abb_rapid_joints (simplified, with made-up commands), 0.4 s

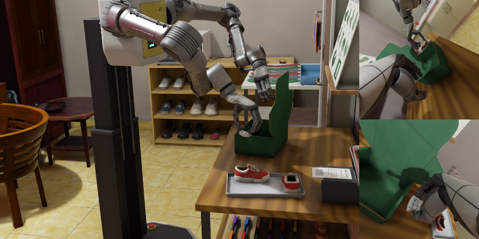R joints 74 44 -114 123 17 -74 120, 544 -103 124, 3 -5 -100, 100 2 3, 37, tips 14 22 134, 25 75 136, 7 75 135, -11 69 131. L joints 43 77 -84 121 33 -6 3, 531 237 153, 38 -13 -92, -18 96 -21, 40, tips 14 -22 134, 25 -79 135, 6 -78 135, -12 -79 131. Torso joints 901. Base. Camera 1005 -1644 673, -41 86 -30, 91 42 -5
T_ROB_R: MoveAbsJ [74.0,44.2,-114.1,122.6,16.8,-74.2,119.8], v10, fine, tool0;
T_ROB_R: g_MoveTo 37.2;
T_ROB_R: Set_thumb [13.9,21.8,133.7];
T_ROB_R: Set_index [24.7,74.8,135.7];
T_ROB_R: Set_middle [6.5,75.4,135.2];
T_ROB_R: Set_ring [-11.2,69.5,131.2];
T_ROB_L: MoveAbsJ [43.2,77.3,-83.7,121.5,32.8,-6.1,3.2], v10, fine, tool0;
T_ROB_L: g_MoveTo 40.1;
T_ROB_L: Set_thumb [13.9,-22.3,134.4];
T_ROB_L: Set_index [24.6,-78.8,135.2];
T_ROB_L: Set_middle [6.3,-78.4,135.5];
T_ROB_L: Set_ring [-11.6,-79.3,131.4];
Set_torso [900.6];
Set_base [0.0,0.0,0.0];

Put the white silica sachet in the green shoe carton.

T_ROB_R: MoveAbsJ [75.5,28.6,-108.7,113.9,27.1,-81.5,122.2], v300, fine, tool0;
T_ROB_R: g_MoveTo 34.8;
T_ROB_R: Set_thumb [13.6,23.4,133.4];
T_ROB_R: Set_index [24.7,74.6,134.8];
T_ROB_R: Set_middle [6.5,75.0,134.9];
T_ROB_R: Set_ring [-11.2,69.4,131.2];
T_ROB_L: MoveAbsJ [43.2,77.3,-83.7,121.6,32.8,-6.1,3.2], v10, fine, tool0;
T_ROB_L: g_MoveTo 40.2;
T_ROB_L: Set_thumb [13.9,-22.4,134.4];
T_ROB_L: Set_index [24.3,-79.0,135.4];
T_ROB_L: Set_middle [6.3,-78.0,135.6];
T_ROB_L: Set_ring [-11.6,-78.6,131.4];
